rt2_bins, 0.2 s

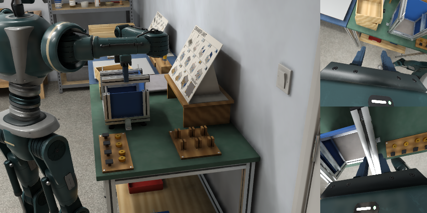R 382 -203 1063, -1 0 -100, -70 -71 1, 29. L 354 323 1151, 50 -41 -76, -64 -77 0, 46. Base. Camera -870 -1246 1641, 75 52 -41, 56 -83 -2

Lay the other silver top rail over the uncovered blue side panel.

0 128 128 126 128 128 128 255 128 128 128 128 128 128 149 128 128 128
